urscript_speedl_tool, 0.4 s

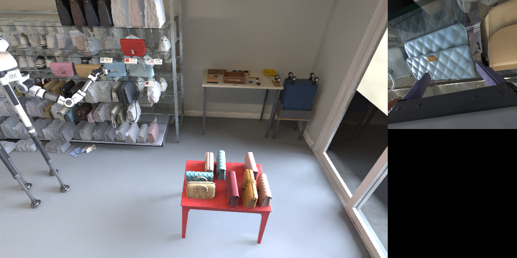R -906 847 2213, 21 14 97, -98 0 21, 110. Base. Camera 1969, 0 59 81, 100 -1 0

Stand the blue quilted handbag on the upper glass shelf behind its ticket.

speedl(in_tool([-0.010, -0.002, 0.078, 0.00, 0.00, 0.00]), a=5)
rq_move(0)
set_base([0.000, 0.000, 0.000])
